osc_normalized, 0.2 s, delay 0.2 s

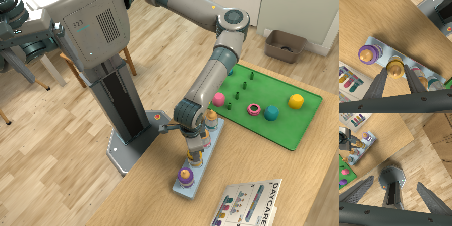R 338 -218 544, 0 1 -100, -50 -87 -1, 128. L 616 5 137, 0 0 -100, -89 46 0, 50. Base. Camera 946 -227 998, -51 26 -82, 63 76 -14

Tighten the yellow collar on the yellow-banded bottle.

[0.000, 0.000, 0.000, 0.000, 0.000, 0.000, -1.00, 0.005, 0.002, -0.002, -0.001, 0.000, -0.664, 0.38, 0.000, 0.000, 0.000]
